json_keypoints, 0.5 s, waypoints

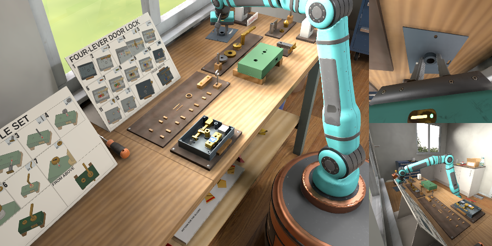R 839 -148 868, 23 -26 -94, 75 66 0, 29. Camera -285 1117 1737, 57 -50 -65, -69 -72 -5
{"arm": {"points": [812.4, -117.1, 980.5, 820.9, -164.1, 867.7, 858.0, -131.5, 867.7]}}

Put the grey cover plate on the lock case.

{"arm": {"points": [781.8, -88.6, 1037.0, 806.5, -121.1, 923.7, 818.5, -105.0, 923.5]}}
